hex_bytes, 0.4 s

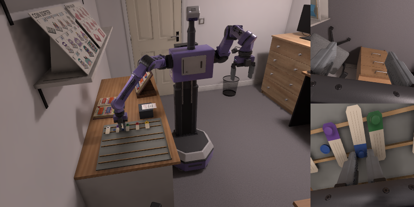R -302 851 1122, 0 100 0, 100 0 9, 20. L 461 474 1042, 0 100 0, 99 0 13, 94. Base. Camera 884, -4 51 86, 100 8 0

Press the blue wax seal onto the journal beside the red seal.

80980C79D800800800B5F800800800800800800000800800800
